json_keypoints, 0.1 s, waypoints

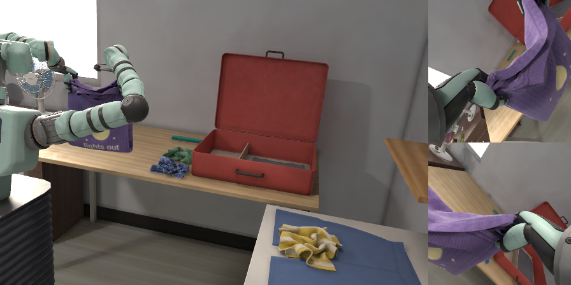R 410 -316 409, 13 3 -99, 99 10 13, 3, tips 15 33 103, 22 48 105, 3 49 104. L 349 -110 407, 14 4 -99, -98 15 -13, 2, tips 14 -30 104, 17 -45 105, 5 -45 104. Base. Camera -1028 -1085 748, 92 24 -31, 27 -96 8
{"right": {"points": [394.3, -319.8, 528.4, 398.4, -317.0, 407.9, 421.3, -314.7, 411.0], "thumb": [15.5, 32.6, 103.4], "index": [21.6, 48.1, 104.7], "middle": [3.5, 48.6, 104.1]}, "left": {"points": [332.8, -115.0, 525.9, 338.5, -108.7, 405.7, 360.1, -112.1, 408.6], "thumb": [13.6, -30.4, 104.5], "index": [17.3, -45.3, 105.0], "middle": [5.5, -44.9, 104.4]}, "base": [0.0, 0.0, 0.000]}

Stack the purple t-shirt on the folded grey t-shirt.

{"right": {"points": [395.2, -320.7, 528.6, 400.3, -317.7, 408.3, 421.0, -315.6, 411.0], "thumb": [16.5, 57.3, 90.9], "index": [16.9, 32.8, 97.1], "middle": [3.8, 41.9, 101.4]}, "left": {"points": [333.7, -116.0, 525.8, 340.4, -109.7, 405.8, 359.9, -112.7, 408.3], "thumb": [16.5, -59.5, 90.0], "index": [16.6, -27.7, 96.1], "middle": [4.0, -36.3, 100.1]}, "base": [36.7, -51.3, -0.023]}
